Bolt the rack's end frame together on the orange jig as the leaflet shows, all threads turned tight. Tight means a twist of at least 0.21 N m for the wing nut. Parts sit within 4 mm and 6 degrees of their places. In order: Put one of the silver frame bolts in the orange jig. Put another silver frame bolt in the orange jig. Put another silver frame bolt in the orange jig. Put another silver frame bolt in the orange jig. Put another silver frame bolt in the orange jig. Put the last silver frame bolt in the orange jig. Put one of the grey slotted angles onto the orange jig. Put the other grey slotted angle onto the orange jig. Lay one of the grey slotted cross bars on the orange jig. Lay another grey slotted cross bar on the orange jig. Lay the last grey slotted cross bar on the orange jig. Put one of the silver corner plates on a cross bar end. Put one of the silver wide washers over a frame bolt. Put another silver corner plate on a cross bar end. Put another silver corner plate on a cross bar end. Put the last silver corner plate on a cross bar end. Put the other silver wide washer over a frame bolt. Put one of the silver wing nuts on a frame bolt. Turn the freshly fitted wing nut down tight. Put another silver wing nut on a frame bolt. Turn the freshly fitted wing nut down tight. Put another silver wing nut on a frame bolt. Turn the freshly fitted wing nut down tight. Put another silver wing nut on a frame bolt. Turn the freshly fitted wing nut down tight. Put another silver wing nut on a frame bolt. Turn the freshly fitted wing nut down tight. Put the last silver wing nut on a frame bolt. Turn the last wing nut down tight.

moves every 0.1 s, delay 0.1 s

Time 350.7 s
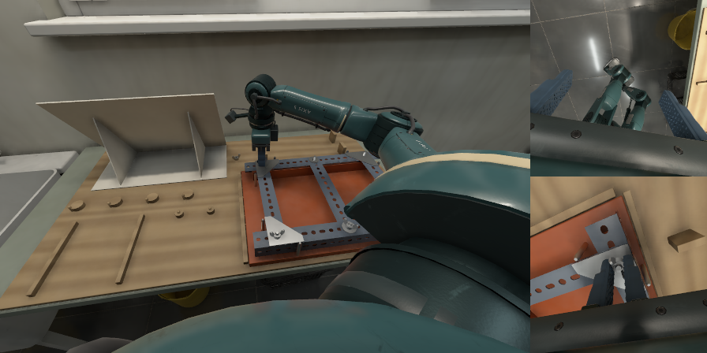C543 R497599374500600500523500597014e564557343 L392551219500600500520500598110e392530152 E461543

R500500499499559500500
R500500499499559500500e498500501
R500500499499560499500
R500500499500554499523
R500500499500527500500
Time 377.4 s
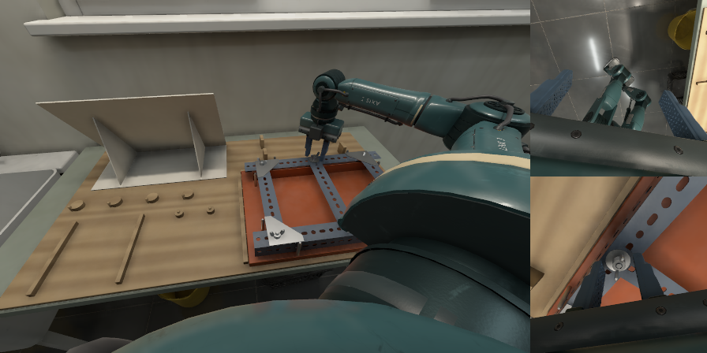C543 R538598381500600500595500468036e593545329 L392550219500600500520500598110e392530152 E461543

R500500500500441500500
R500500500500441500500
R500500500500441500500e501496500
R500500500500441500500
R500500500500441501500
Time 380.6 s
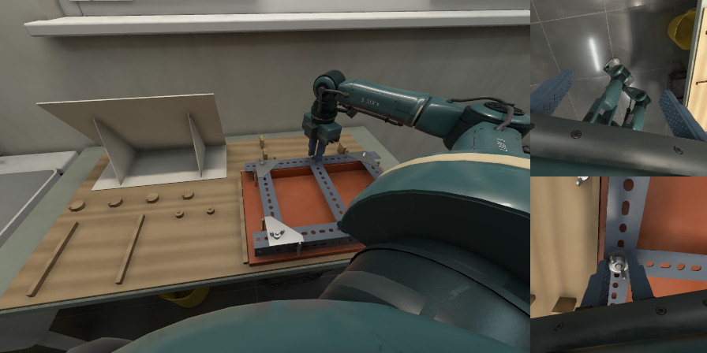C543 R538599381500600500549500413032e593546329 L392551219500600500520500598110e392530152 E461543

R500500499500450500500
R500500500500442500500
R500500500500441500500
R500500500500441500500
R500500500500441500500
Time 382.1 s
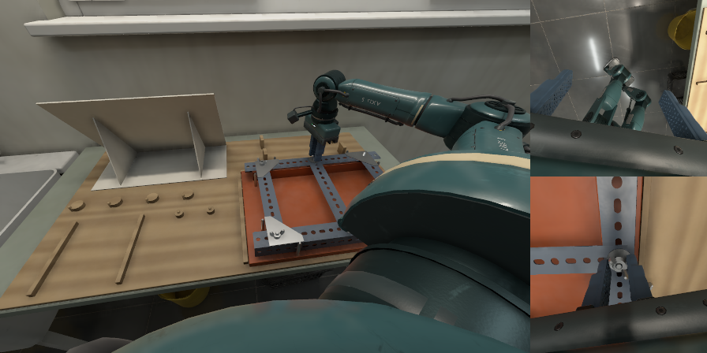C543 R538598381500600500451500587015e593545329 L392551219500600500520500598110e392530152 E461543

hold
hold
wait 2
R500500500500525500500
R500500500500550500500
R500500500500558500500
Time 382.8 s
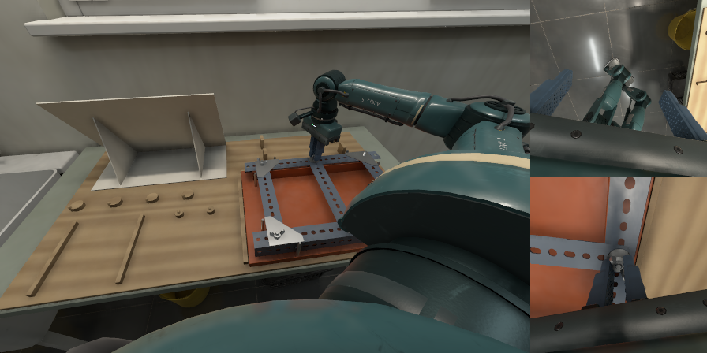C543 R538599381500600500471500596014e593545329 L392551219500600500520500598110e392530152 E461543

R500500500500559500500
R500500500500559500500
R500500500500559499500e501498500
R500500500500559499500
R500500500500560500500
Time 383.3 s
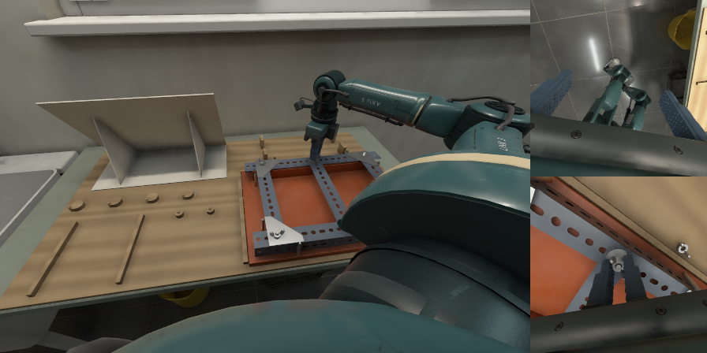C543 R538598381500600500573500569014e593545329 L392551219500600500520500598110e392530152 E461543

R500500500500560500500
R500500500500559500500
R500500500500559499500
R500500500500560499500
R500500500500559500500
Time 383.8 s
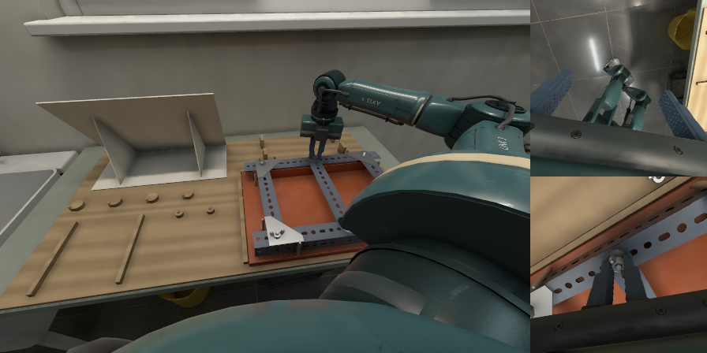C543 R538598381500600500593500464014e593545329 L392550219500600500520500598110e392530152 E461543

R500500500500554500523
R500500499500527500500
R500500500500496500500
R500500500500468500500
R500500500500449500500
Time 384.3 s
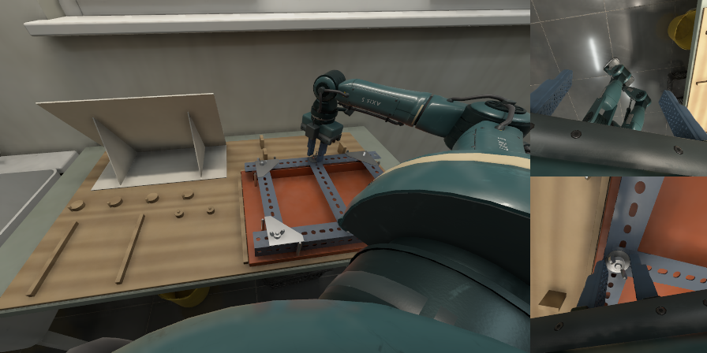C543 R538598381500600500568500426037e593545329 L392550219500600500520500598110e392530152 E461543

R500500500500442500500
R500500500500441500500
R500500500500441500500
R500500500500441500500
R500500500500441500500
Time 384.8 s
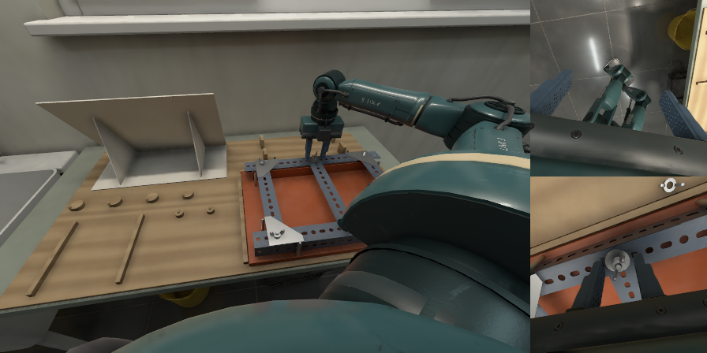C543 R538598381500600500597500526037e593545329 L392550219500600500520500598110e392530152 E461543

R500500500500441500500
R500500500500441500500
R500500500499440500500e500497501
R500500500499440500500
R500500500500441501463
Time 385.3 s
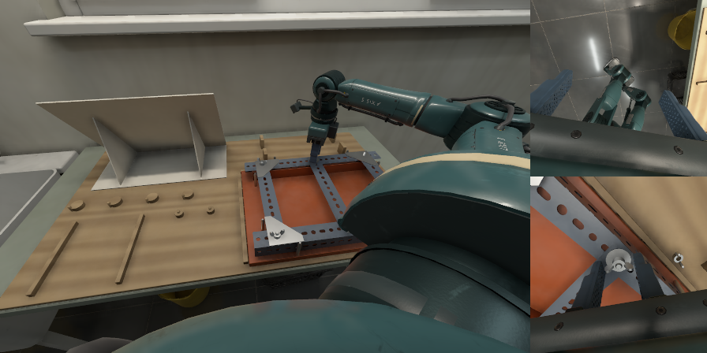C543 R538599381500600500518500598037e593545329 L392550219500600500520500598110e392530152 E461543

R500500500500441501500
R500500500500445500500
R500500500500466500500
hold
hold
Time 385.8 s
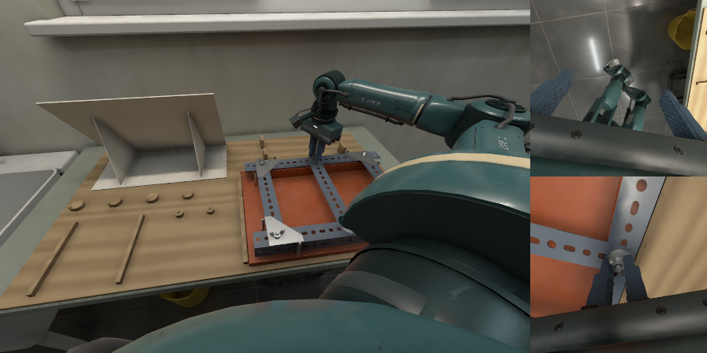C543 R538599381500600500437500578014e593545329 L392551219500600500520500598110e392530152 E461543

R500500500500500500500
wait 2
R500500500500525500500
R500500500500550500500
R500500500500559500500
R500500500500559500500
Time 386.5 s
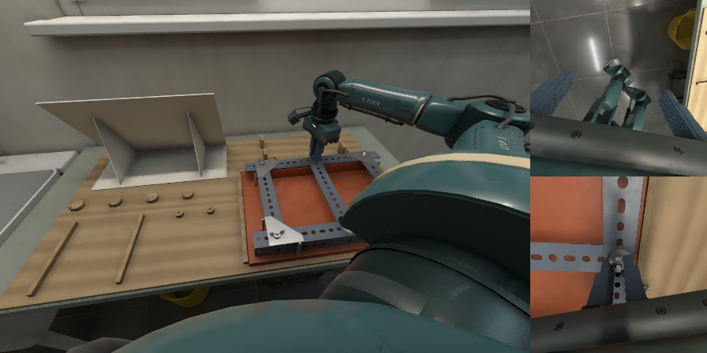C543 R538599381500600500480500598013e593545329 L392551219500600500520500598110e392530152 E461543

R500500500500559500500
R500500500500559499500
R500500500500559499500
R500500500500559500500
R500500500500559500500
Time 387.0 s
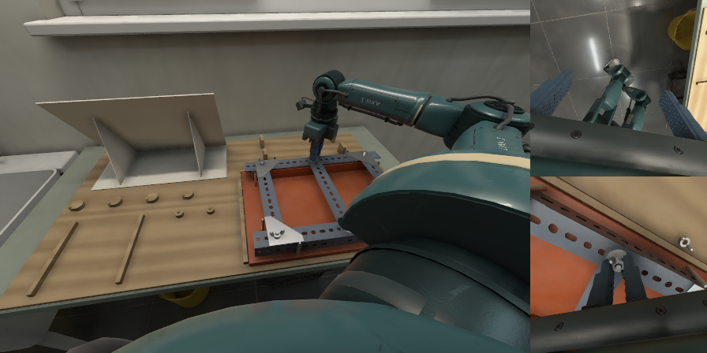C543 R538599381500600500579500561013e593545329 L392551219500600500520500598110e392530152 E461543

R500500500500559500500
R500500499500559499500
R500500499500560499500
R500500499500560500500
R500500500500554500523
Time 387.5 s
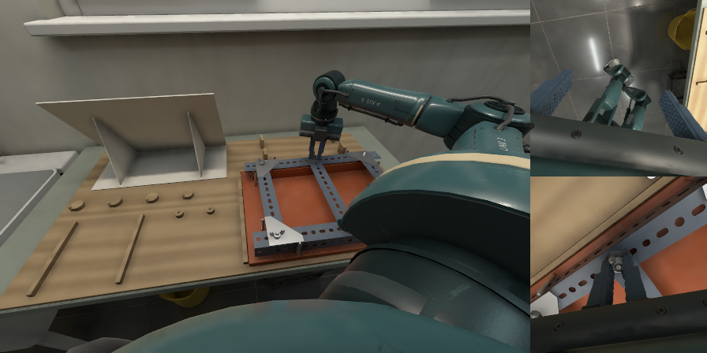C543 R538599381500600500589500455013e593545329 L392551219500600500520500598110e392530152 E461543

R500500500500527500500
R500500500500495500500
R500500500499468500500
R500500500499450500500
R500500500500442500500e500497501
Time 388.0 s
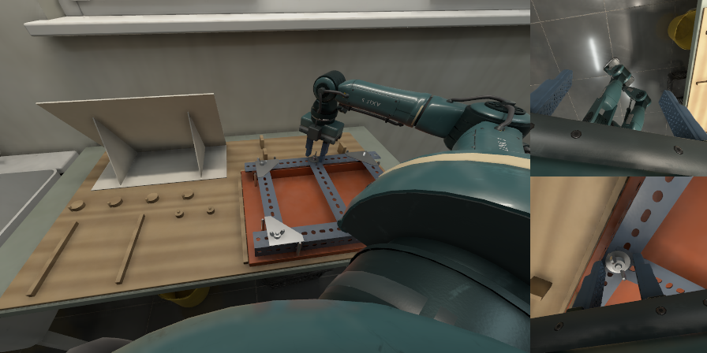C543 R538599381500600500588500452037e593546329 L392551219500600500520500598110e392530152 E461543

R500500500500441500500
R500499500500441500500
R500500500500441500500
R500500500500441501500
R500500500500440501500
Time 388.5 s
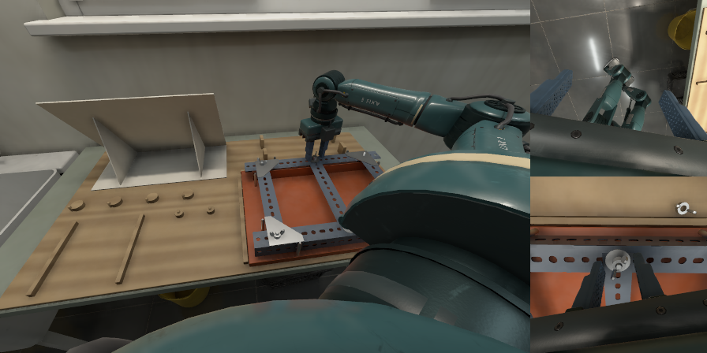C543 R538599381500600500582500558037e593545329 L392551219500600500520500598110e392530152 E461543

R500500500500441500500
R500500500500441500500
R500500500500441500500
R500500500500441500463
R500500500500440500500
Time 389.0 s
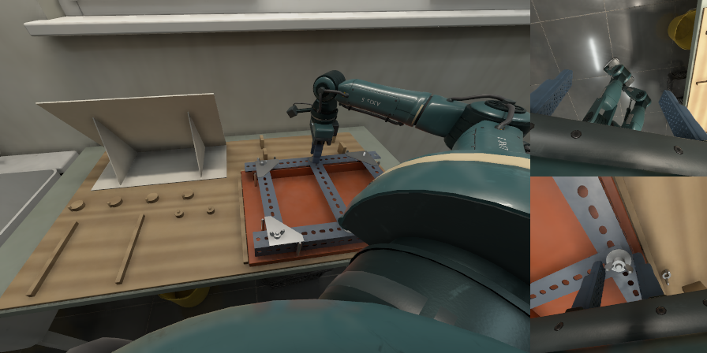C543 R538599381500600500483500599035e593545329 L392550219500600500520500598110e392530152 E461543

R500500500500445500500
R500500500500466500500
R500500500500488500500
hold
hold
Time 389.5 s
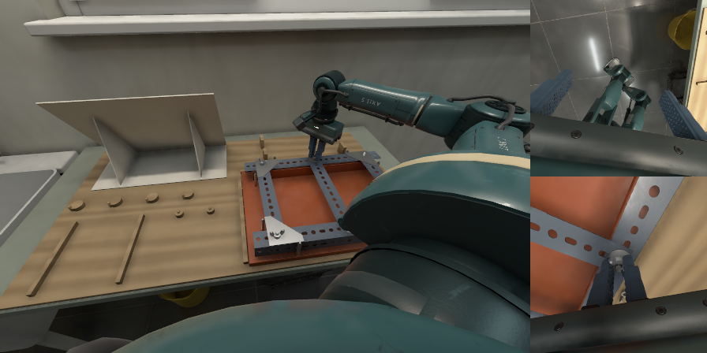C543 R538599381500600500427500568014e593545329 L392550219500600500520500598110e392530152 E461543

R500500500500525500500
R500500500500550500500
R500501500500559500500
R500501500500559500500
R500501500500559500500
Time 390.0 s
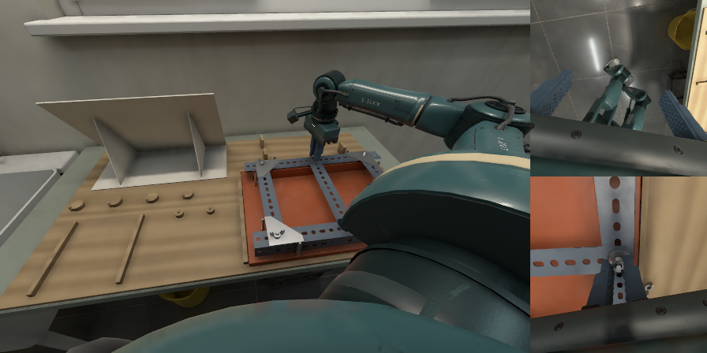C543 R538599381500600500489500599014e593545329 L392551219500600500520500598110e392530152 E461543

R500501500500559500500
R500501500500560500500e500497501
R500501500500559500500
R500501499500559500500
R500501499500560500500
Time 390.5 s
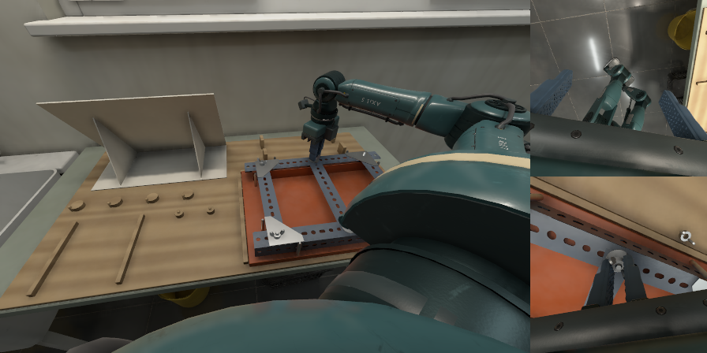C543 R538599381500600501585500553014e593545329 L392551219500600500520499598110e392530152 E461543

R500501499499559500500
R500501499499559500500
R500501499500559500500
R500501499500554500523
R500501499499527500500
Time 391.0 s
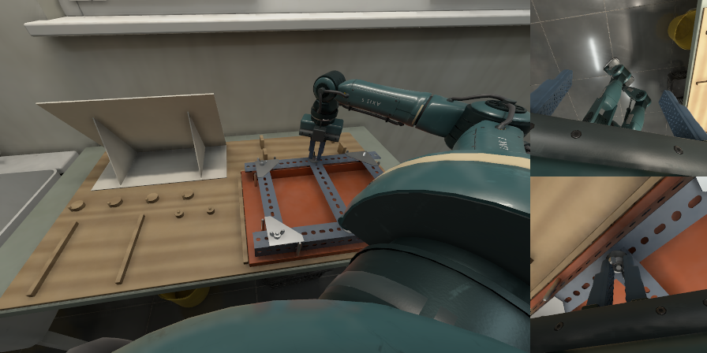C543 R538599381500600501585501448014e593545329 L392551219500600500520500598110e392530152 E461543

R500500500499496500500
R500499501500468500500
R500500500500449500500
R500500500500442500500
R499500500500441500500
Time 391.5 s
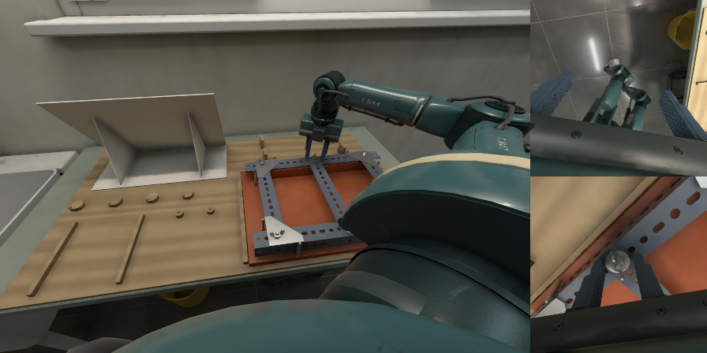C543 R539599381500600500599500485037e593545329 L392551219500600500520500598110e392530152 E461543

R500500500500441500500
R500500500500441500500
R500500500500441501500
R500500500500441501500
R500499500500441500500
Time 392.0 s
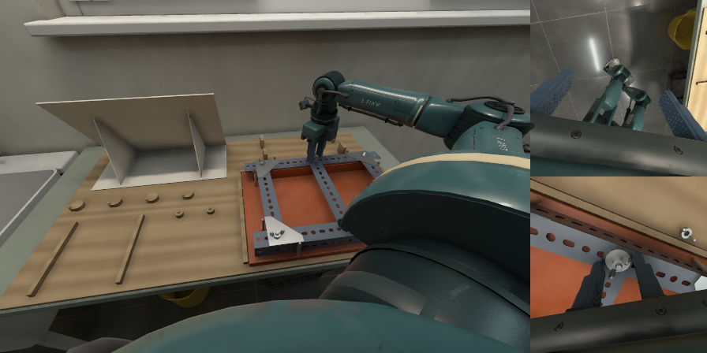C543 R538599381500600500556500583037e593545329 L392551219500600500520500598110e392530152 E461543

R500500500500441500500
R500500500500441500500
R500500500500441500463
R500500500500441500500
R500501500499445500500
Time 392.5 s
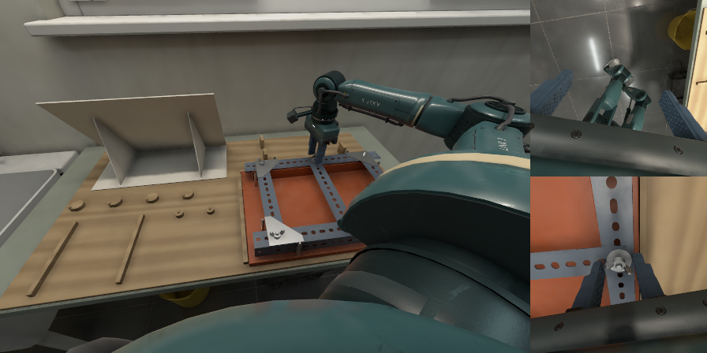C543 R538599381500600500450500587029e593545329 L392551219500600500520500598110e392530152 E461543

R500500500500465500500
R500500500
hold
hold
hold
hold
